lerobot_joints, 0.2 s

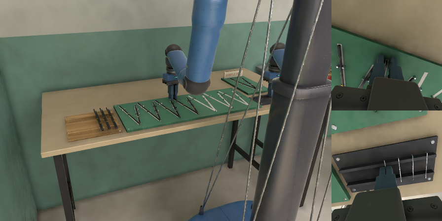R joints 21 -14 120 0 -106 -21, 325 -311 16, 0 -1 -100, 0 -100 1, 0. L joints -7 9 95 0 -104 17, 487 163 13, 0 0 -100, 17 -99 0, 13. Torso joints 697. Base. Camera -701 674 547, 84 -33 -43, -37 -93 0
{"right_j1.pos": 21.0, "right_j2.pos": -14.3, "right_j3.pos": 120.2, "right_j4.pos": -0.3, "right_j5.pos": -105.7, "right_j6.pos": -21.2, "right_grip.pos": 0, "left_j1.pos": -7.4, "left_j2.pos": 9.0, "left_j3.pos": 94.8, "left_j4.pos": -0.2, "left_j5.pos": -103.9, "left_j6.pos": 17.3, "left_grip.pos": 14, "t1.pos": 697.1, "forward.pos": 0.0, "left.pos": 0.0, "turn_left.pos": 0.0}

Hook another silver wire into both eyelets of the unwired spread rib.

{"right_j1.pos": 21.0, "right_j2.pos": -14.3, "right_j3.pos": 120.3, "right_j4.pos": -0.3, "right_j5.pos": -105.9, "right_j6.pos": -21.1, "right_grip.pos": 0, "left_j1.pos": -7.4, "left_j2.pos": 9.0, "left_j3.pos": 94.9, "left_j4.pos": -0.2, "left_j5.pos": -104.0, "left_j6.pos": 17.3, "left_grip.pos": 14, "t1.pos": 697.1, "forward.pos": 0.0, "left.pos": 0.1, "turn_left.pos": 0.0}
